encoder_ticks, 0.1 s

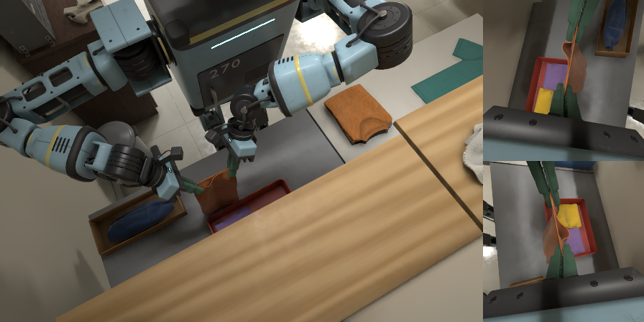R joints 102 91 -96 140 92 -49 -50, 334 -269 292, 33 51 -79, 92 0 38, 3. L joints 119 -3 -107 112 64 -53 33, 335 -168 288, 34 -46 -82, -92 1 -38, 3. Torso joints 500. Base. Camera 610 -234 1045, -35 13 -93, 47 88 -6
3205,3089,960,3641,3098,1487,1478,3,3406,2012,830,3324,2774,1446,2428,3,500,0,0,2048

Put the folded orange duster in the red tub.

3186,3074,950,3624,3043,1538,1475,4,3397,2010,809,3310,2717,1443,2434,3,500,0,0,2048
